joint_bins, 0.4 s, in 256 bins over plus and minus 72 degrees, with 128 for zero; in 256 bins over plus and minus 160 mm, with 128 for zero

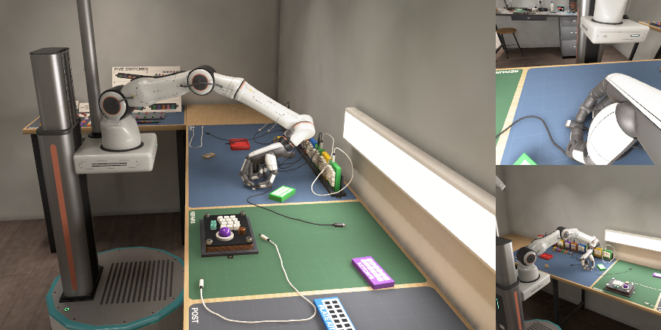R joints 15 68 51 -148 -132 74, 570 -256 4, -24 -46 -86, -89 47 0, 1, tips 25 49 155, 26 80 157, 10 62 90, -14 59 80, -31 59 73. Torso joints 498. Base. Camera 352 -1754 659, 12 93 -35, 99 -12 1

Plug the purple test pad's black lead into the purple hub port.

129 120 133 131 126 128 0 128 126 129 128 130 129 128 128 130 128 128 129 128 127 129 128 128 128 128
